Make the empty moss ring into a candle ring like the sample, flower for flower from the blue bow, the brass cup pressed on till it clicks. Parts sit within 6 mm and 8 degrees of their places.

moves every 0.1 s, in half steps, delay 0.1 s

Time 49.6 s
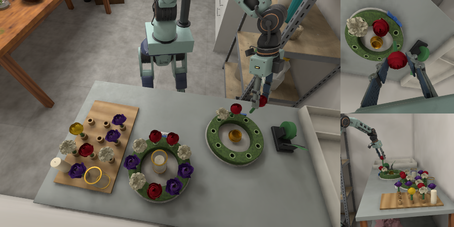C558 R596629348526590466579501562049e513541426

R507552501500496500500
R503538500500496500500
R503518503
R499506502
hold
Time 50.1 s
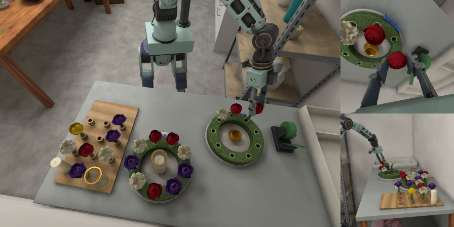C558 R598642349527591468577500564049e515545422

hold
R500514497
R500528497
R501540498
R500540500
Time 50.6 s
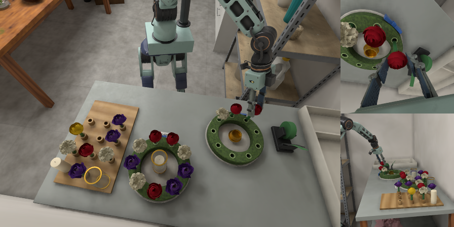C558 R598645349527591468577500564049e516546421

R499534502
R499524502
R500512500
hold
hold
